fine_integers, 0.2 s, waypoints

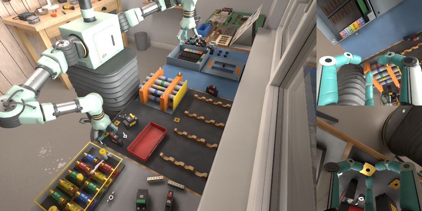R 286 -338 749, 0 0 -100, 0 100 0, 31, tips 0 -24 132, 21 11 132, -21 11 132. L 448 340 1010, 0 0 -100, 100 0 0, 42, tips 0 29 132, 25 -14 133, -25 -15 132. Base. Camera 812 -667 1492, -36 61 -70, 88 48 -4
28619,-33795,74901,-10,31393,21,3121,0,-2351,13164,2093,1142,13216,-2060,1125,13218,44771,34040,100996,22176,22200,47,4151,0,2877,13220,2514,-1410,13273,-2470,-1456,13246,0,0,0

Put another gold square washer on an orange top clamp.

28669,-33895,74995,15,31404,-10,1627,0,-1043,12342,-17,55,11654,-52,49,11716,44740,34029,101022,22178,22203,49,4182,0,2793,13210,2523,-1410,13277,-2399,-1416,13249,-6,-22,-1
